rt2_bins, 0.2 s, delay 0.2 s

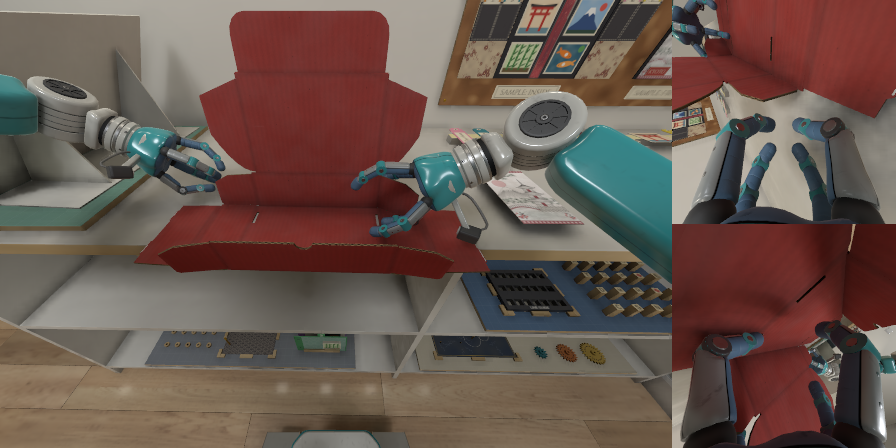R 449 -65 842, 10 81 -58, -1 58 81, 76, tips 0 -38 122, 51 0 123, 0 52 123, -59 0 123. L 548 240 840, 10 -81 -58, -76 32 -57, 30, tips 0 22 123, 22 0 123, 0 -22 123, -22 0 123. Base. Head 0 42. Camera 160 0 1064, 74 0 -67, 0 -100 0

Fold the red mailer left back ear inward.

0 128 128 128 128 128 128 64 128 128 128 128 128 128 128 128 128 128 128 128 126 113 128 128 128 128 193 128 128 128 128 128 128 128 128 128 128 128 128 128 128 128 128 128
